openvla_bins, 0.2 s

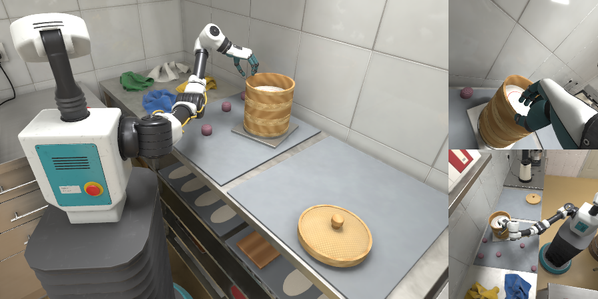R 102 -333 1305, 29 76 58, 96 -21 -20, 24, tips 15 27 124, 21 66 125, 4 67 125, -13 67 122, -27 69 110. Base. Camera 759, 1 -82 -58

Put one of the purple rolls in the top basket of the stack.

128 119 121 128 128 128 65 128 128 128 128 128 128 128 128 128 128 128 128 128 128 128 128 128 128
